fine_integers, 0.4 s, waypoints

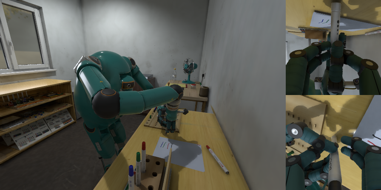R 436 -126 62, -11 34 -93, 32 -87 -36, 28, tips 0 -23 145, 12 22 147, -12 22 147. L 431 -126 78, 32 -88 -35, 94 34 0, 7, tips 0 13 145, 12 -11 146, -12 -11 146. Base. Camera 501 -767 428, -30 91 -28, 95 32 1
43635,-12589,6207,-27321,-4851,623,2784,0,-2283,14539,1152,2205,14655,-1152,2216,14662,43063,-12553,7786,11562,16530,-8050,727,0,1337,14510,1152,-1115,14565,-1151,-1086,14586,0,0,0

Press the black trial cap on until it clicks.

43494,-13202,7343,-27319,-4869,832,2802,0,-2295,14536,1152,2218,14650,-1151,2229,14656,43033,-12599,7740,11590,16530,-8070,0,0,-932,13371,1151,835,13603,-1151,766,13696,-8,13,3
